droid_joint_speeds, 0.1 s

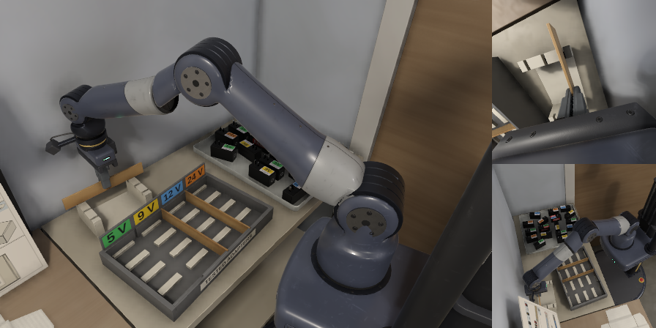R joints -6 64 44 0 72 -66, 680 64 82, -1 -1 -100, 95 -31 -1, 3. Torso joints 499. Base. Camera 52 535 705, 35 -71 -62, -89 -46 3

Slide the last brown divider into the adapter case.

[-0.05, -0.43, 0.34, 0.00, 0.09, 0.47, 1.00, -0.001, 0.000, 0.000, 0.00]
